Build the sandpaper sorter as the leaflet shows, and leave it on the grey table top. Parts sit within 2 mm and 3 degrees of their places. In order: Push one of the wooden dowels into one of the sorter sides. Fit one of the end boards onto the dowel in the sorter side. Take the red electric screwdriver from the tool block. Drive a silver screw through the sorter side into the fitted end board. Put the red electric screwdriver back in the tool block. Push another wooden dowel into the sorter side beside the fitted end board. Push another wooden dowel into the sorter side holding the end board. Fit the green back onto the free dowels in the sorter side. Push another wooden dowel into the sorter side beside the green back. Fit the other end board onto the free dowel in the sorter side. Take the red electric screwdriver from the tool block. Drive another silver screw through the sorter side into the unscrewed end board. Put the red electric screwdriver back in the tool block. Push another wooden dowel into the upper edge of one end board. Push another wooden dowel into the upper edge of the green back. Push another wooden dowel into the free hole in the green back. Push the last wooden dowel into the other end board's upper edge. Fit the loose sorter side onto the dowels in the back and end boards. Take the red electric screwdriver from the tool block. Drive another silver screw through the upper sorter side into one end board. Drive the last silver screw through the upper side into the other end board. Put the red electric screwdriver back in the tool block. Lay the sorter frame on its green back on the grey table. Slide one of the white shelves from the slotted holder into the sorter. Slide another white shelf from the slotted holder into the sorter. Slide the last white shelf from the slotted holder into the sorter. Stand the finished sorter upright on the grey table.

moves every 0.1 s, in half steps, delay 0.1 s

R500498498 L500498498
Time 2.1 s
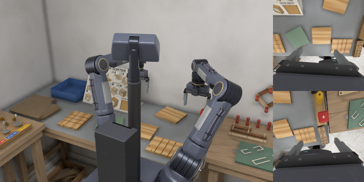C526 R580687585500600500586500449110e591628508 L503685634500600500586500449110e454623572

B500503501
B498513502
B496525505
B494538507
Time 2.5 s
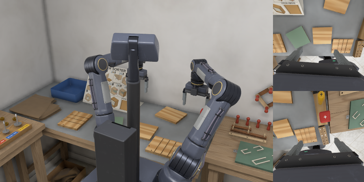C526 R575687588500600500586500449110e586628510 L498685635500600500586500449110e448623574

B493547509
B492554510
R500500498 B491561512
B490564512
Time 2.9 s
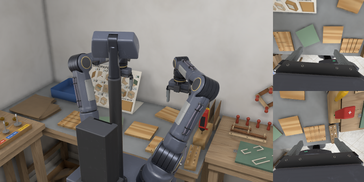C526 R551687599500600500588500452110e565628522 L472685644500600500588500452110e425623581

B490563512
B491559512
B492554511
B493547509
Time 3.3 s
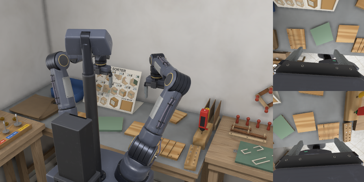C526 R520687611500600500590500455110e540628533 L439685654500600500590500455110e398623588

B494538507
L502498496 B496527505
B498514503
hold
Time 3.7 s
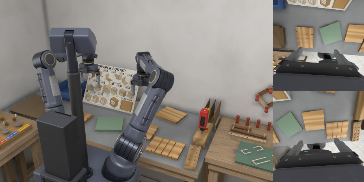C526 R509687615500600500590500457110e528628539 L428685656500600500590500457110e385623591

hold
hold
hold
hold
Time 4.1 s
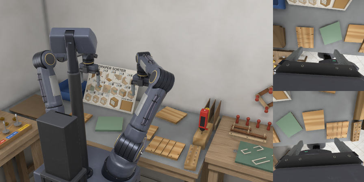C526 R510687615500600500590500457110e528628539 L429685656500600500590500457110e385623591

hold
hold
R524514474500488500460
R550530450500476500460
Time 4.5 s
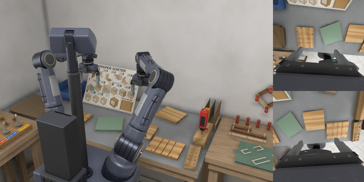C526 R511688613500600500591500460110e528627537 L429685656500600500590500457110e385623591

R570544430500464500460
R578548423500454500500
R583552419500448500460
R583552419500442500460
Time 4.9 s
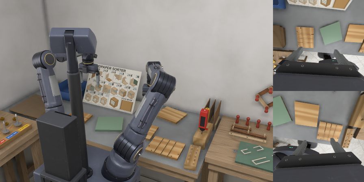C526 R528699598500600500600500490070e527625521 L429685656500600500590500457110e385623591

R583554417500438500460
R581552419500436500460
R583556417500432498460
R583556419500432498462
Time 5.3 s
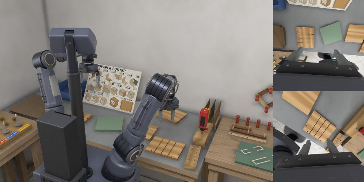C526 R548713578500600500591500542034e523623511 L429685656500600500590500457110e385623591

R582556421500434500500
R582558421500438500500
R581560419500440498500
R580560421500446498500
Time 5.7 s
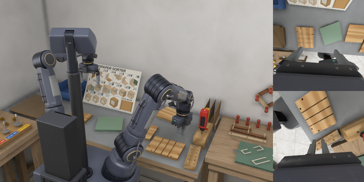C526 R564724563499600500567500574018e524624510 L429685656500600500590500457110e385623591

R570564430500454498500
R559566443500462498500
R535560465500476498500
R515548485
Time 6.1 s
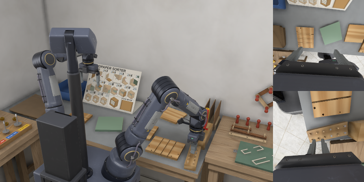C526 R577738551500600500544500590018e532628512 L429685656500600500590500457110e385623591

R502526496500498500500
hold
R498498500
hold
